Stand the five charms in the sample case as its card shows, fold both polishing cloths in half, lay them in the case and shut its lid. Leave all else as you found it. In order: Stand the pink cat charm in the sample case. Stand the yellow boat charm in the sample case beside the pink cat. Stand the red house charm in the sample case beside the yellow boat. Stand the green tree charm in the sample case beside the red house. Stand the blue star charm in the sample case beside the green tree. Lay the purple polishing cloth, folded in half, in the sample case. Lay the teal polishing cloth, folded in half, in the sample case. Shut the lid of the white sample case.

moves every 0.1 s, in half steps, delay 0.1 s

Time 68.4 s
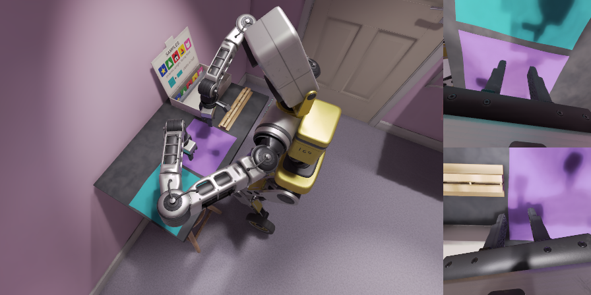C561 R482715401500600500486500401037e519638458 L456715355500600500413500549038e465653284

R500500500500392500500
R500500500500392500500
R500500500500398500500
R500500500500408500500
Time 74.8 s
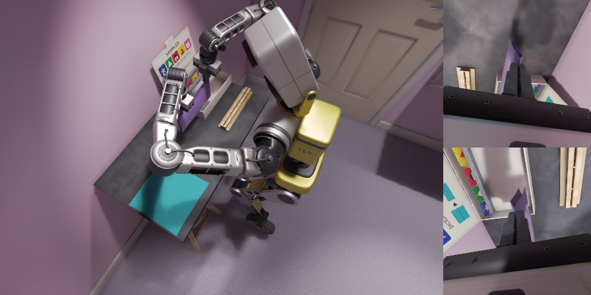C561 R475685442481598510586521453002e542635480 L449685396481598510414479547002e459635318

R482498607510500516500 L482500607508500517500e505490591
R482500607508500514500 L481500609508500517500e512492592
R482502607508500514500 L481500609510500516500e516498591
R482500607510500516500 L482500607510500516500
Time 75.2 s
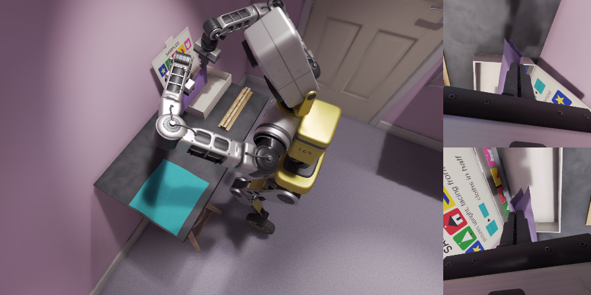C561 R470685465470594516583534455002e552639487 L446686419470594516417466545002e461634338

R482498607510500516500e538514519 L481498606510500516500
R484502603508500514500 L482502605508500514500
R487522586507500510500 L484522586506500511500
R490548564504500507500 L487546564504500507500
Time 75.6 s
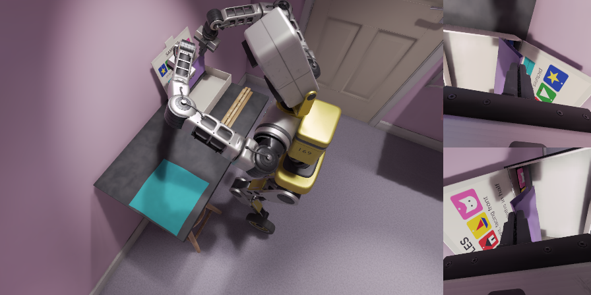C561 R467687487461590521579544458002e558644491 L442687441462590521421456543002e466638357

R494566534501502501500 L491564534
R500572508499500496500 L499572510499500499500e497532514
R511564492497500494500 L510568493497500494500e493524504
R523556486496500493500 L521558487494500491500
